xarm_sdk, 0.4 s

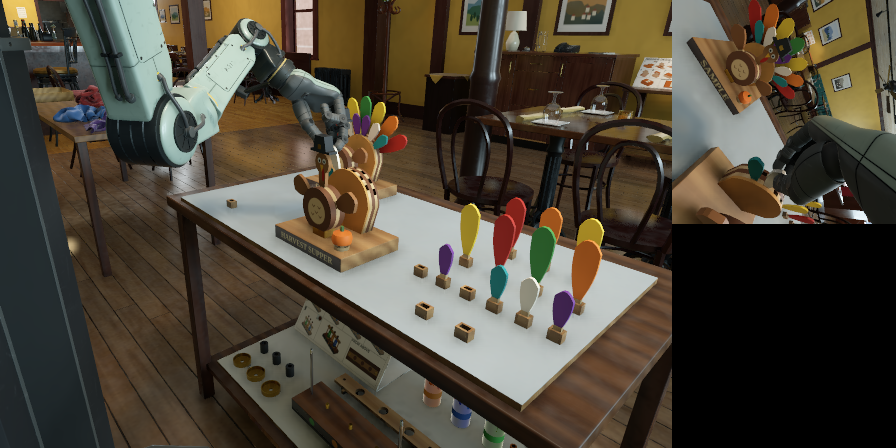R 339 428 207, 37 -36 -86, 74 67 3, 2, tips 19 46 148, 31 67 150, 9 67 149, -13 51 68. Base. Camera 370 -538 420, -2 93 -38, 100 2 1
arm.set_servo_cartesian([339.5, 427.6, 207.0, 177.7, 31.1, 131.3])
arm.set_gripper_position(11)
arm.move_thumb(19.1, 46.2, 148.0)
arm.move_index(30.5, 66.7, 149.6)
arm.move_middle(8.5, 66.9, 149.3)
arm.move_ring(-13.5, 50.8, 67.8)
base.move(0.0, 0.0, 0.0)

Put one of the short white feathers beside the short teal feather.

arm.set_servo_cartesian([339.7, 426.6, 204.8, 177.9, 31.2, 131.3])
arm.set_gripper_position(35)
arm.move_thumb(18.9, 44.3, 147.3)
arm.move_index(30.3, 67.6, 149.5)
arm.move_middle(8.7, 67.7, 149.0)
arm.move_ring(-13.4, 50.9, 67.7)
